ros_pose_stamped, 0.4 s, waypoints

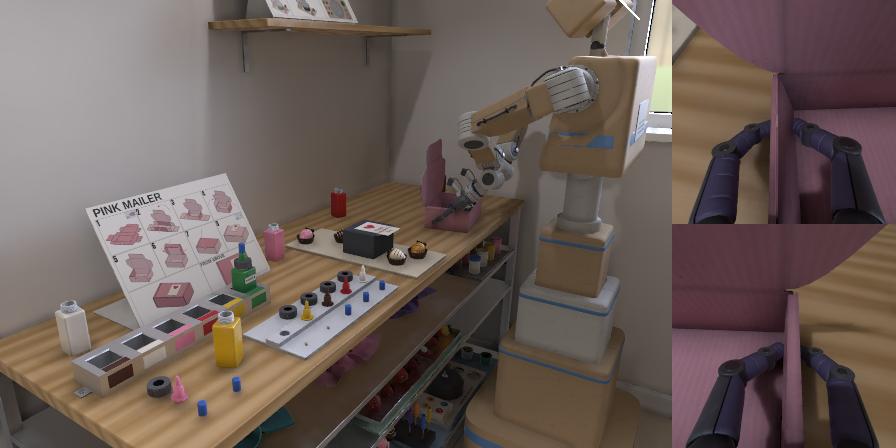R 478 -125 23, 74 13 -66, 18 -98 1, 4, tips 0 -6 145, 0 15 146. L 438 87 32, 73 14 -67, 19 -98 0, 13, tips 0 15 144, 0 -14 144. Base. Camera -286 1677 578, 56 -77 -31, -81 -58 -1
right_pose: {position: {x: 0.4777, y: -0.1247, z: 0.0232}, orientation: {x: -0.908, y: -0.084, z: -0.409, w: 0.035}}
right_gripper: {position: 0.0038}
right_thumb: {thumb_x: 0.0000, thumb_y: -0.0059, thumb_z: 0.1451}
right_index: {index_x: 0.0000, index_y: 0.0146, index_z: 0.1459}
left_pose: {position: {x: 0.4376, y: 0.0870, z: 0.0316}, orientation: {x: -0.910, y: -0.086, z: -0.404, w: 0.040}}
left_gripper: {position: 0.0127}
left_thumb: {thumb_x: 0.0000, thumb_y: 0.0150, thumb_z: 0.1444}
left_index: {index_x: 0.0000, index_y: -0.0142, index_z: 0.1444}
base: {forward: 0.0000, left: 0.0000, turn_left: 0.000}

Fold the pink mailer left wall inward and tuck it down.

right_pose: {position: {x: 0.4767, y: -0.1232, z: 0.0188}, orientation: {x: -0.905, y: -0.087, z: -0.414, w: 0.039}}
right_gripper: {position: 0.0000}
right_thumb: {thumb_x: 0.0000, thumb_y: 0.0023, thumb_z: 0.1411}
right_index: {index_x: 0.0000, index_y: -0.0063, index_z: 0.1360}
left_pose: {position: {x: 0.4380, y: 0.0870, z: 0.0258}, orientation: {x: -0.907, y: -0.086, z: -0.409, w: 0.039}}
left_gripper: {position: 0.0004}
left_thumb: {thumb_x: 0.0000, thumb_y: -0.0030, thumb_z: 0.1356}
left_index: {index_x: 0.0000, index_y: 0.0122, index_z: 0.1317}
